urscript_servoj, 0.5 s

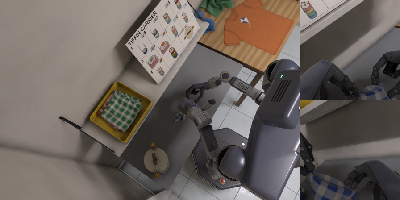R joints -18 -15 25 101 72 -59 -13, 395 -66 172, -3 85 -52, 99 8 9, 30, tips 15 24 125, 24 70 126, 6 69 125, -10 40 66, -22 39 59. L joints -20 4 -15 124 -7 -83 22, 391 6 250, 9 -19 -98, -97 23 -13, 0, tips 15 -37 125, 24 -49 125, 3 -47 124, -11 -43 56, -22 -42 51. Torso joints 714. Base. Camera 206 372 1484, 29 -21 -93, -82 -56 -13
servoj([-0.3217, -0.2542, 0.4281, 1.7669, 1.2601, -1.0286, -0.2318]) # right
rq_move(174) # right
set_thumb([0.015, 0.024, 0.125]) # right
set_index([0.024, 0.070, 0.126]) # right
set_middle([0.006, 0.069, 0.125]) # right
set_ring([-0.010, 0.040, 0.066]) # right
set_little([-0.022, 0.039, 0.059]) # right
servoj([-0.3447, 0.0692, -0.2589, 2.1718, -0.1269, -1.4550, 0.3875]) # left
rq_move(255) # left
set_thumb([0.015, -0.037, 0.125]) # left
set_index([0.024, -0.049, 0.125]) # left
set_middle([0.003, -0.047, 0.124]) # left
set_ring([-0.011, -0.043, 0.056]) # left
set_little([-0.022, -0.042, 0.051]) # left
set_torso([0.714])
set_base([0.000, 0.000, 0.0000])

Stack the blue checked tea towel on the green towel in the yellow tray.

servoj([-0.3350, -0.2199, 0.5524, 1.7276, 1.3078, -1.1558, -0.2689]) # right
rq_move(148) # right
set_thumb([0.015, 0.018, 0.125]) # right
set_index([0.024, 0.076, 0.126]) # right
set_middle([0.006, 0.075, 0.125]) # right
set_little([-0.021, 0.039, 0.059]) # right
servoj([-0.3518, 0.0815, -0.2658, 2.1995, -0.1438, -1.4756, 0.3887]) # left
set_thumb([0.017, -0.060, 0.115]) # left
set_index([0.020, -0.039, 0.121]) # left
set_middle([0.005, -0.039, 0.119]) # left
set_ring([-0.011, -0.043, 0.055]) # left
set_little([-0.021, -0.042, 0.051]) # left
set_base([0.000, 0.000, 0.0002])
